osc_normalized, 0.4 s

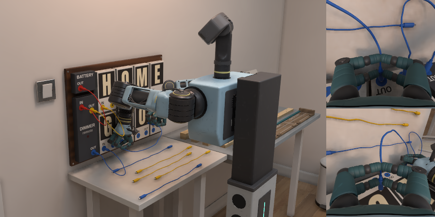R 495 -115 136, 3 51 -86, 0 86 51, 0, tips 19 -4 107, 19 6 107, -19 10 106, -19 -10 106. L 541 76 59, 5 20 -98, 5 98 21, 0, tips 19 4 107, 19 -5 107, -19 -10 106, -19 10 106. Base. Camera -683 1263 741, 61 -75 -27, -77 -63 1

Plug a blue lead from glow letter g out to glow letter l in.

[0.000, 0.000, 0.000, 0.000, 0.000, 0.000, 1.00, 0.000, 0.000, 0.000, 0.000, 0.000, 0.000, 0.000, 0.000, 0.000, 0.000, 0.000, 0.000, 0.053, 0.002, 0.004, -0.002, -0.009, 0.000, 1.00, 0.000, 0.000, 0.000, 0.000, 0.000, 0.000, 0.000, 0.000, 0.000, 0.000, 0.000, 0.000, -0.002, 0.000, 0.000]
